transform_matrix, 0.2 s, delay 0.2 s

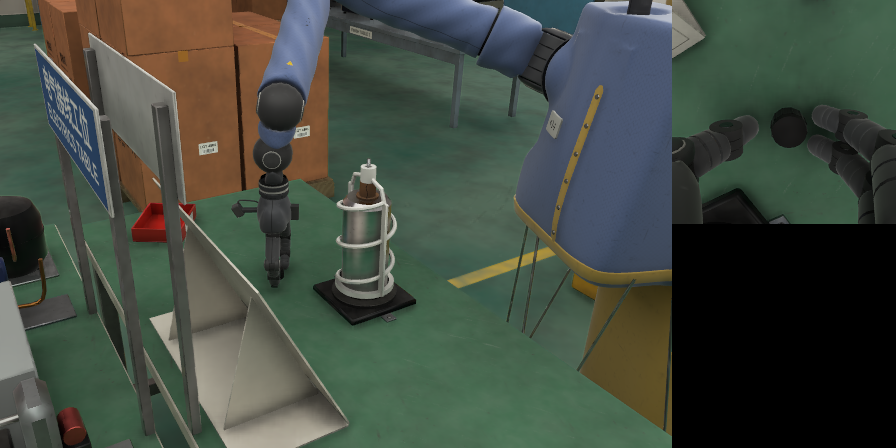R 715 -102 23, 0 -3 -100, -19 -98 3, 47, tips 0 -35 176, 15 35 178, -15 34 178. Camera 807 1102 720, -16 -88 -44, -98 17 1
matrix: 0.982 -0.188 0.000 0.715 -0.188 -0.982 -0.033 -0.102 0.007 0.033 -0.999 0.023; gripper: 0.047; thumb: 0.000 -0.035 0.176; index: 0.015 0.035 0.178; middle: -0.015 0.034 0.178

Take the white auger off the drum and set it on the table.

matrix: 0.982 -0.188 0.000 0.714 -0.188 -0.982 -0.035 -0.101 0.006 0.035 -0.999 0.026; gripper: 0.050; thumb: 0.000 -0.037 0.177; index: 0.015 0.034 0.178; middle: -0.015 0.035 0.178
